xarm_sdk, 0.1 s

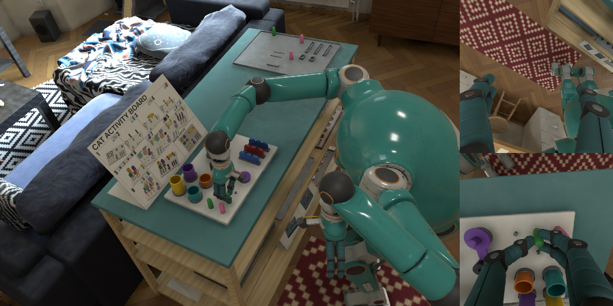R 537 85 862, 1 5 -100, 48 88 5, 4, tips 0 -10 145, 12 11 146, -12 10 146. L 241 378 1008, 0 0 -100, 0 -100 0, 126, tips 0 75 145, 12 -74 147, -12 -74 147. Base. Camera 342 900 1923, 13 -68 -72, -99 -4 -14
right.set_servo_cartesian([537.4, 85.5, 861.6, 177.1, -1.0, 151.6])
right.set_gripper_position(26)
right.move_thumb(0.0, -10.4, 144.6)
right.move_index(11.5, 10.6, 146.1)
right.move_middle(-11.5, 10.4, 145.6)
left.set_servo_cartesian([240.6, 377.7, 1007.5, 180.0, -0.2, 0.0])
left.set_gripper_position(850)
left.move_thumb(0.0, 75.1, 145.4)
left.move_index(11.5, -74.0, 146.6)
left.move_middle(-11.5, -74.0, 146.6)
base.move(0.0, 0.0, 0.0)

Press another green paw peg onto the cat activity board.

right.set_servo_cartesian([538.3, 85.0, 848.6, 177.3, -1.0, 151.6])
right.set_gripper_position(0)
right.move_thumb(0.0, 10.2, 133.9)
right.move_index(11.5, -8.1, 137.4)
right.move_middle(-11.5, -6.5, 138.7)
left.set_servo_cartesian([241.5, 378.1, 1007.4, 180.0, -0.1, 0.0])
base.move(0.0, -0.2, 0.0)
